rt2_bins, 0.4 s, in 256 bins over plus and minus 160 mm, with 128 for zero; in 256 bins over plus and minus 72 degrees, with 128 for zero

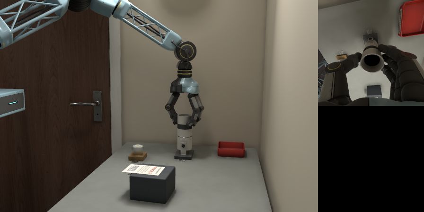R 760 419 992, 0 0 -100, 96 -27 0, 53, tips 0 -37 176, 30 26 176, 0 40 179, -30 29 177. Camera 858 -1001 1272, -14 98 -15, 99 14 0

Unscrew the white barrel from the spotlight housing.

0 127 127 128 128 127 198 192 128 128 128 128 128 128 128 128 128 128 128 128
